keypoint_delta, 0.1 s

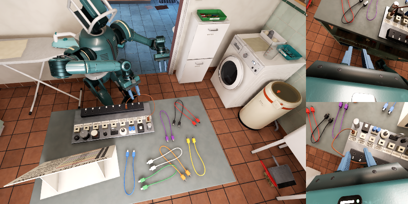R -66 746 562, 28 91 -31, -74 0 -67, 40. L 124 778 842, 17 81 -56, -96 0 -29, 28. Base. Camera 968, 5 82 57, 100 -6 0

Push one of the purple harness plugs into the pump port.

R499500500 L500500500499499500499499500 B538524484
